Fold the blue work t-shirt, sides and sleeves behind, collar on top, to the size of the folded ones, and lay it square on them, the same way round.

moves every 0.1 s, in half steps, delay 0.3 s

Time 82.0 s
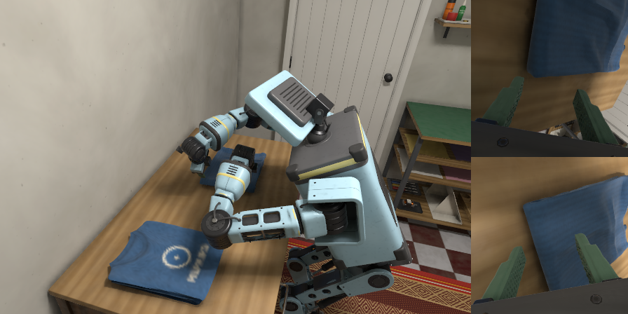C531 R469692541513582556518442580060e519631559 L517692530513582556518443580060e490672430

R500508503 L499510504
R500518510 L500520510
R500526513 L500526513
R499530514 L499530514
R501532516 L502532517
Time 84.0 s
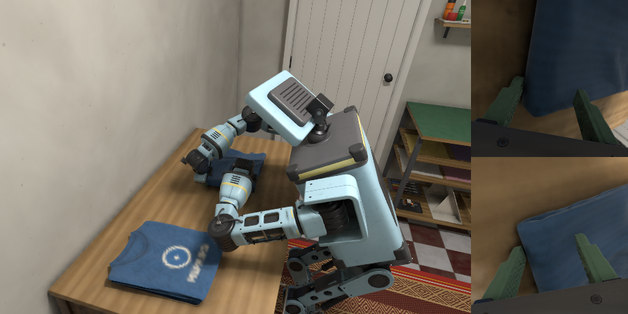C531 R470713553513582556518443580060e519641568 L518714543513582556518443580060e495684439

R502502501 L499502502
R502502501 L499502502
R500502503 L500502503
R499502502
R500502500 L502502501
R500502500
R500502503 L500502500
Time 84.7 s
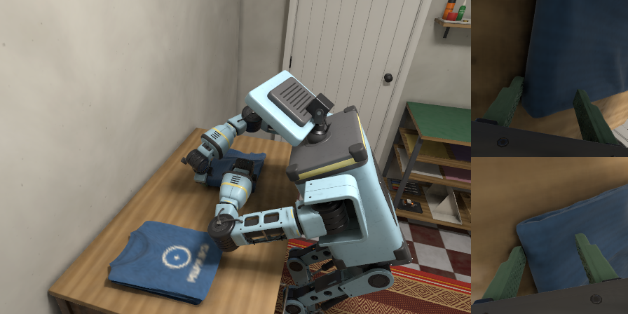C531 R470713554513582556518443580060e519641568 L518714543513582556518443580060e495684439

R500502503 L499502502
L499504502
hold
L502502501
hold
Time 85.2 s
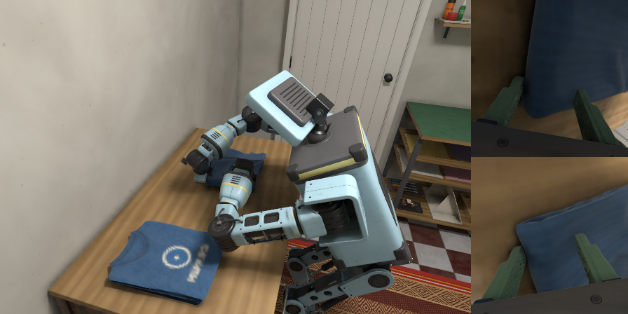C531 R470714554513582556518443580060e519641568 L518715543513582556518443580060e495685439

hold
R500504497497502500495 L501504498499502502495
R498506496496502502490 L500506497496502502490
R500506497496500502500 L498508496494500501500
R501506496494500501495 L498504496494500501492
R498506496493500502500 L499504494494500501500
R498506496493500502495 L501504496496500502497
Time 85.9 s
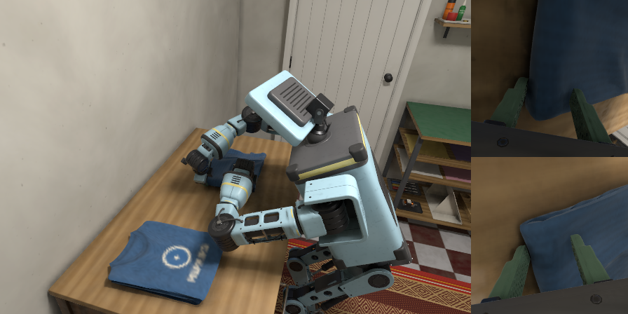C531 R470714553513583554519444581050e519642569 L518715543513583554519444581050e495684440

R500506497494500501500 L500504497494500501500
R500506497494500501492 L500504497494500501494
R498504496 L498504496
R499504494500500500496 L499504494499500502495
R499504494 L499504494500500500500
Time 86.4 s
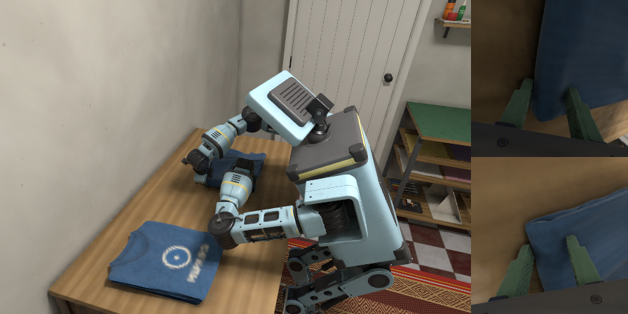C531 R470716552512586550520449584040e519642571 L518717542512586550520449583039e495683441

R498502496500500500495 L499504494500500500494
R498502496
R499504494500500500494 L498504496500500500495
R499504494 L499504494
R499502494500500500495 L499504494500500500494
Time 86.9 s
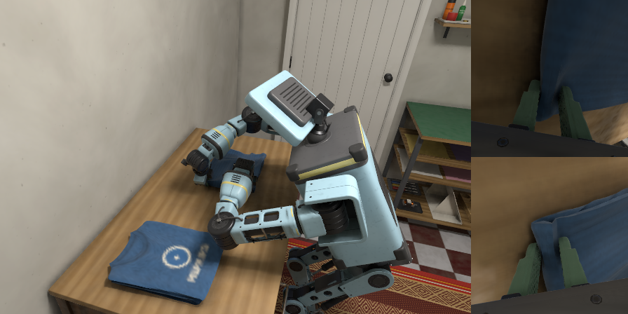C531 R469717551511587549520450584023e519643570 L518717541511586549520450584023e495683440

R498502496 L498504496
R498504496500500500495 L498504496498500499495
R500504497 L499504494
R500504497 L499506494
hold
